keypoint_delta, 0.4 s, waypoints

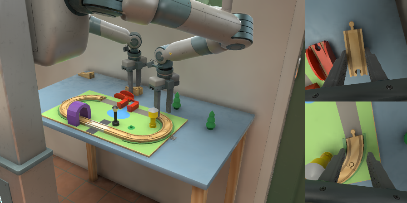R 59 632 1210, -1 100 0, 80 0 60, 51. L -79 653 1494, 0 100 0, 73 0 68, 38. Base. Camera 678, 1 43 90, 100 -2 0

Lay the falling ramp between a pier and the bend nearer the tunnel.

R529448552500499499500500500 L467451455489500498510500505 B500500500
